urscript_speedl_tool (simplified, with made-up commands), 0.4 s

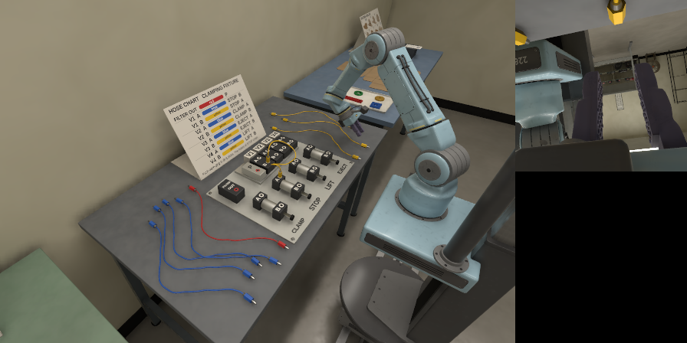R 437 672 1054, 59 70 -40, 56 -1 83, 26. Base. Camera 747, -1 64 76, 100 1 0

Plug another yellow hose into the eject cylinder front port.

speedl(in_tool([0.031, 0.017, 0.085, 0.01, -0.38, -0.01]), a=5)
rq_move(165)
set_base([0.000, 0.000, 0.000])
